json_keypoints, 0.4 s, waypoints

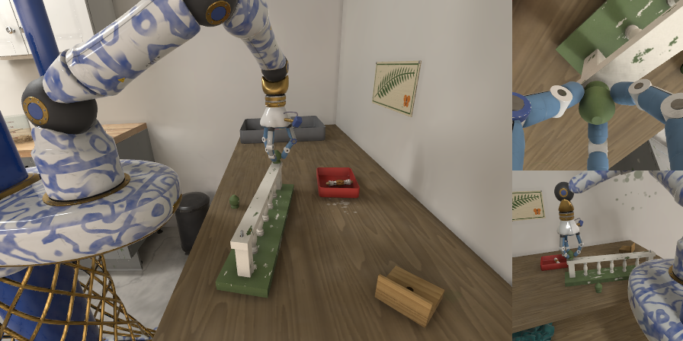R 463 276 134, -1 0 -100, -99 -15 1, 26, tips 0 -22 146, 18 10 146, -18 11 146. Base. Camera 448 -472 391, -6 92 -38, 100 4 -6
{"arm": {"points": [464.6, 276.3, 254.2, 486.1, 279.4, 133.9, 440.2, 272.5, 134.5], "thumb": [0.0, -21.6, 146.2], "index": [18.2, 10.3, 145.8], "middle": [-18.2, 10.8, 146.4]}, "base": [0.0, 0.0, 0.000]}

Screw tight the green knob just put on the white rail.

{"arm": {"points": [465.3, 276.3, 254.5, 475.9, 266.6, 134.4, 452.0, 284.7, 134.6], "thumb": [0.0, -10.6, 142.1], "index": [5.6, 3.6, 140.1], "middle": [-5.2, 2.2, 139.7]}, "base": [0.2, -0.5, -0.001]}
